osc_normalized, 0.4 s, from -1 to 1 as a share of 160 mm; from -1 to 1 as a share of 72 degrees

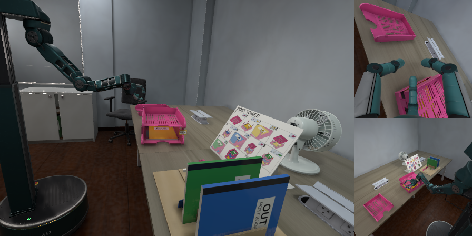R 653 -139 986, 82 32 -48, 43 -89 13, 45, tips 0 -31 152, 26 15 153, -27 15 152. Base. Camera 141 -1411 1211, 54 80 -27, 84 -54 7

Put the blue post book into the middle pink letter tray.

[-0.001, -0.002, 0.000, 0.000, 0.000, 0.000, 0.40, 0.000, 0.000, 0.000, 0.000, 0.000, 0.000, 0.000, 0.000, 0.000, -0.634, -0.019, 0.049]
